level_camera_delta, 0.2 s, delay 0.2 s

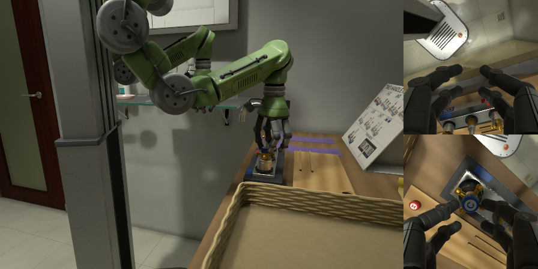R 203 230 715, 0 100 0, -34 0 94, 31, tips 18 -24 146, 18 23 146, -18 23 146, -18 -23 146. L 5 154 967, 0 100 0, 64 0 77, 24, tips 18 20 147, 18 -20 147, -18 -20 147, -18 20 147. Base. Camera 345, 0 26 97, 100 1 0

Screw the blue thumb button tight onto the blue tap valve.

R489500511501397500501t500500500i500500500m500500500r500499500 L500500500500500500501t500500501i500500500m500500500r500500500
